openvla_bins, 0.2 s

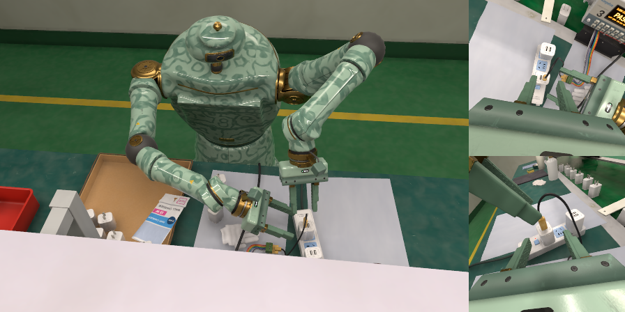R 143 174 1108, 91 37 16, -19 73 -65, 65. L 175 128 1071, 8 94 33, -99 10 -3, 40. Camera 1776, -4 -67 -74

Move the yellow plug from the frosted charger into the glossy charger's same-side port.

145 135 135 129 122 119 143 131 141 137 126 128 128 83
